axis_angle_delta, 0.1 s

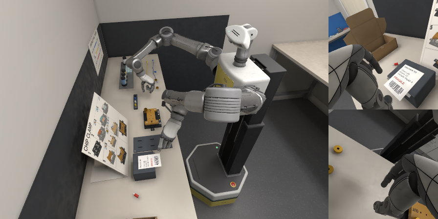R 559 -277 90, 23 0 -97, -96 17 -22, 20, tips 14 25 134, 16 77 135, 7 47 80, -11 43 71. L 524 278 162, 31 2 -95, -40 -90 -15, 34, tips 14 -16 125, 16 -86 127, 7 -47 80, -11 -43 71. Base. Camera 571 818 891, -9 -73 -67, -99 14 -2

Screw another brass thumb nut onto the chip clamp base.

right position: -1.0 -5.3 -0.6; rotation: -0.20 0.16 0.97 24.3; thumb: 0.0 0.0 0.0; index: 0.0 -0.1 0.0; middle: 0.0 0.1 0.0; ring: 0.0 0.0 0.0
left position: 0.0 0.0 0.0; gripper: 3.4; thumb: 0.0 0.1 0.0; index: 0.0 0.0 0.0; middle: 0.0 0.0 0.0; ring: 0.0 0.0 0.0
base: 0.0 0.0 0.0
